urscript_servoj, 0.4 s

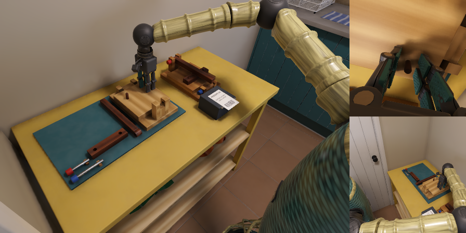R joints 108 38 66 89 105 78 -36, 832 -199 75, -1 1 -100, 99 -14 -1, 34. Torso joints 531. Base. Camera 278 367 670, 40 -58 -71, -80 -60 4
servoj([1.8837, 0.6688, 1.1538, 1.5567, 1.8338, 1.3586, -0.6226])
rq_move(177)
set_torso([0.531])
set_base([0.000, 0.000, 0.0000])

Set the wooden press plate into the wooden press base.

servoj([1.9027, 0.6681, 1.1602, 1.5538, 1.8490, 1.3785, -0.6265])
rq_move(178)
set_base([0.000, 0.000, 0.0002])
